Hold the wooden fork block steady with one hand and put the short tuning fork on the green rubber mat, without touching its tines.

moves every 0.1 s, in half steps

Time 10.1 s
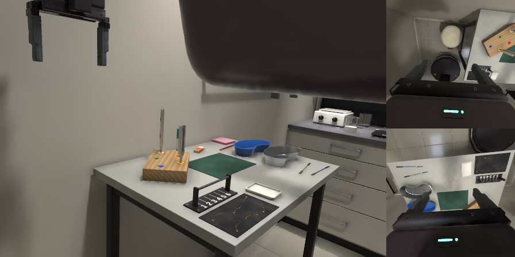C512 R563515436500600500433500426110e602411379 L443502382500600500567500574110e451428307

R500498496500500500460 L500498496
R500498496500486500460
R501498498500464500460
R501498498500438500500
R500498496500412500500e487492501
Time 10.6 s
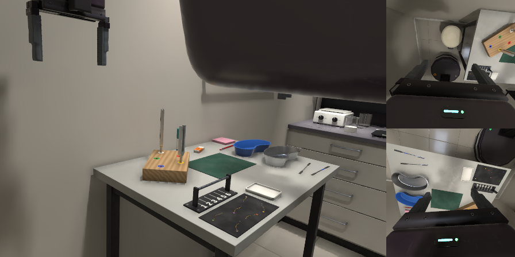C512 R564515436500600499456500410100e601409379 L443502382500600500567500574110e451428307

R500498496502400501460e492496502
R499496497502396501460e495500504
R499496497500396500500e496504507
R499498497500396500500e494502506
R501498498500394500500e498504506
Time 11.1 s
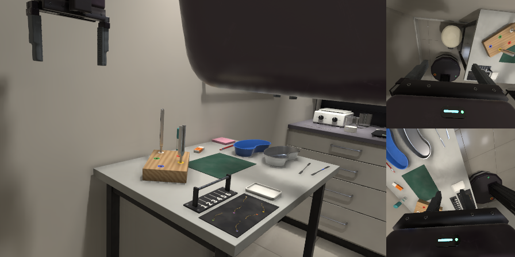C512 R563515436500600499559500419046e600408378 L443502382500600500567500574110e451428307

R502498497500394500500e497500505
R500498496502396501500e497500505
R500498496502396501500e497502505
R499498497500394500500e494502506
R499498497500394500500e496504507
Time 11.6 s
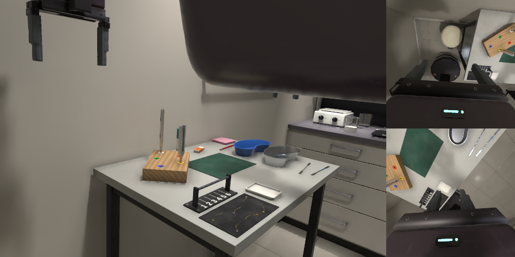C512 R563515436500600500600500507046e600408378 L443502382500600500567500574110e451428307

R497500498503422502500
R491504499504462505500e508510505
R484512499508484510500e518518505
R474522500513486517500
R466528502515482521500
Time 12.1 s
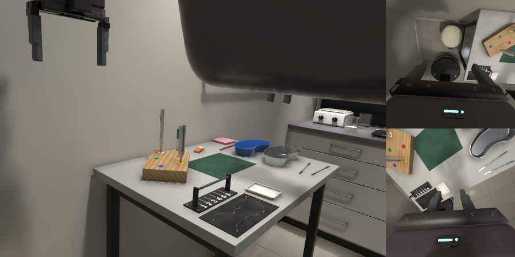C512 R559519437490599506591507540046e604411378 L443502382500600500567500574110e451428307

R460532503518480523500
R457532504520480525500 L500500496
R457530501520480525500
R457530501519480526500
R458530502517478525500 L500500496500500500460
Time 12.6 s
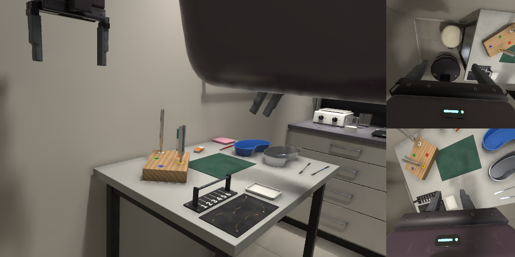C512 R548528439467593518580517557046e612419378 L443502382500600500567500574110e451428307

R458530502518478523500 L504506500503502499460
R458530502520480525500 L510514506507502500460
R458528499519480526500 L517528518515504498500e477508488
R458528499519478526500 L527546532524508496460
R460528500519478526500 L537558542528512497460
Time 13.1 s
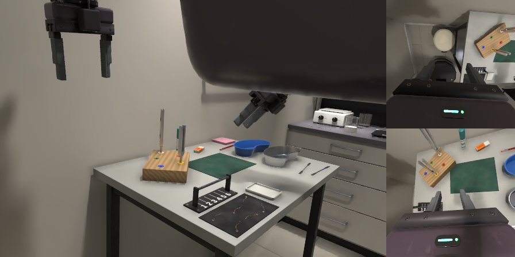C512 R535537440440576524559522578046e616430382 L448510388502599513570489570072e445431305

R461530499520480525500 L543564551534512495460
R461530499518480523500 L547566553537512495460
R459528498517478525500 L545566552537512495460
R459526498519478526500 L545566552537512495460
R461528499520480525500 L545566552537512495469e487562501
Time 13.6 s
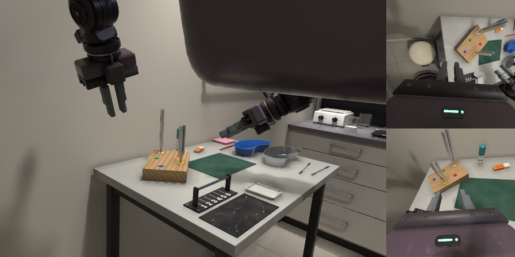C512 R523546440419555521537519591046e615446389 L460529403510590543577465554010e437446302

R462528497520480525500 L545566552535512496500e497562508
R462526497517480525500 L545564552535514496500e501570510
R462528497517480525500 L546564551537514495500
R462528497519478526500 L544564549537512495500
R463526495518480523500 L543560548535512496500e526578514
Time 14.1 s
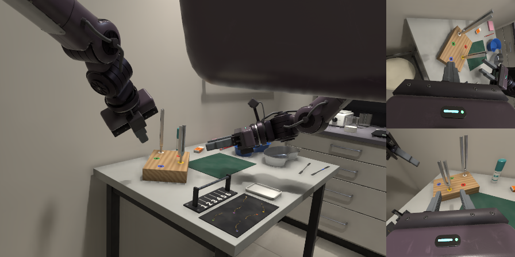C512 R513554440406531511514508599046e611470393 L473547418521571568580448530000e437465304

R467522496517482522500 L540556545533512497500e536574518
R474516496513486517500 L532544532525508497500e535562515
R482510495510490511500 L520528520518506497500
R490504496 L511512509512504500500
R498502496502498501500
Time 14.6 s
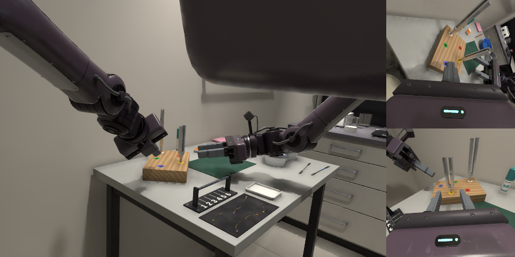C512 R507558440402519503503500600046e605484393 L479556425526557578580442516000e444479307

L501500498
hold
hold
hold
R500496496 L500496496
R500494496 L502494494
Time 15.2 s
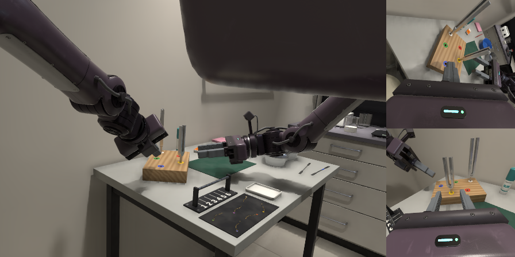C512 R507558440402519503503500600046e605484393 L479556425526557578580442516000e444479307

hold
hold
R499498497500500500488 L499500497
R492502497 L500506500
R485506498 L502512504
R472512499 L505522508
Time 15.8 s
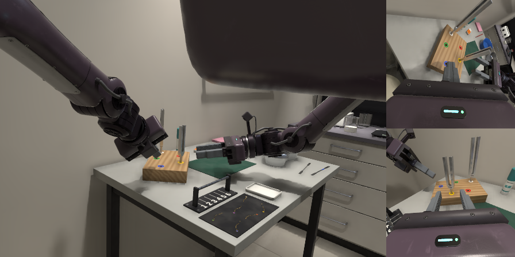C512 R506559440402519503503500600046e604485393 L479558426526557578580442516000e445480307

R462518500 L505528510
R461518499 L502528508
R465514499 L501524506
R471510498 L502514501
R478506498 L502508497
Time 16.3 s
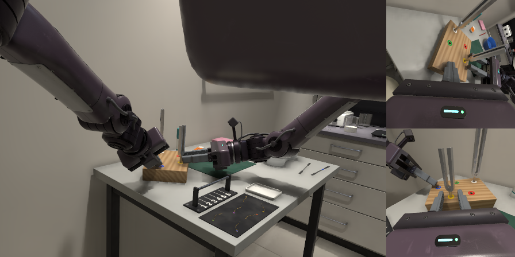C512 R496563440402519503503500600034e598492393 L480565429526557578580442516000e452486309

R485504498
R489502498
hold
hold
R501498498500500500466
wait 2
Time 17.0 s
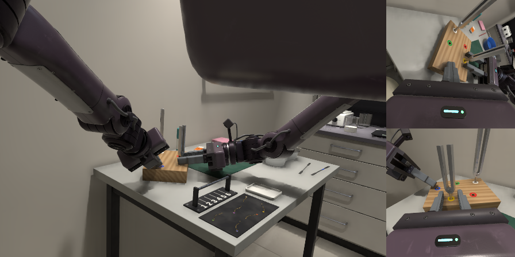C512 R493564440402519503503500600034e596493393 L480565429526557578580442515000e452486309

hold
hold
hold
hold
hold
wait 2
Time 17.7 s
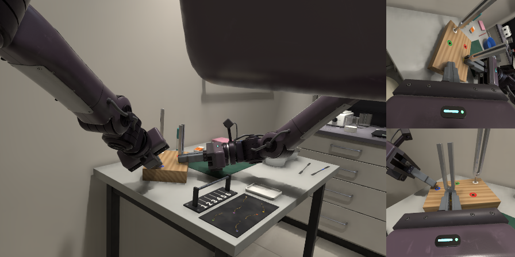C512 R493564440402519503503500600006e596493393 L480565429526557578580442515000e452486309

R501498498501500503500
R501496498500500504500
R501492498500500504500
R499488497
R499480497
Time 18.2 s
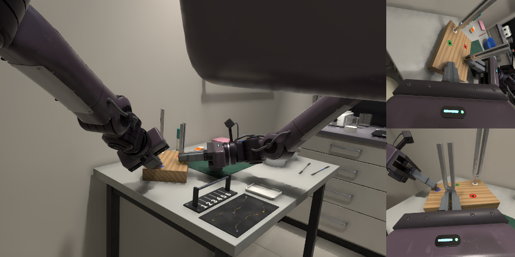C512 R493563440401517503503500600006e596494393 L480565429526557578580442515000e452486309

R499472497
R499464497
R499460497
R499458497
R501462498
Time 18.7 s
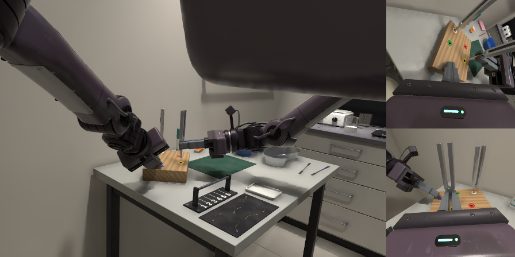C512 R493553440401517503503500600006e600487394 L480565429526557578580442515000e452486309

R504474500502500497500
R508488503503498492500
R514500509504494483500
R521508516507492474500
R524512518509492468500
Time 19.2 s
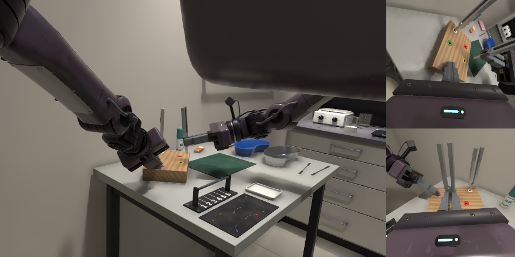C512 R497553443405532500498496600006e603480396 L480565429526557578580442515000e452486309

R529516518508492465500
R532518520509490463500
R531516522509490463500
R531516522509492463500
R530516519508492465500
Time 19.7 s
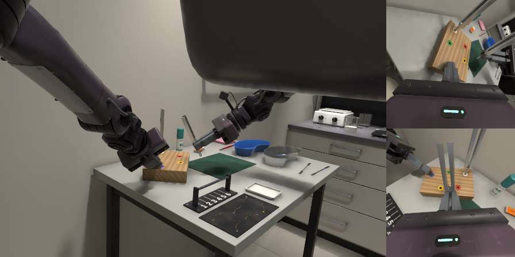C512 R505558449422562497488490599006e602473399 L480565429526557578580442515000e452486309

R533514519508490465500
R532514520507490462500
R534514521507490462500
R532514520509490463500
R534514521508492465500
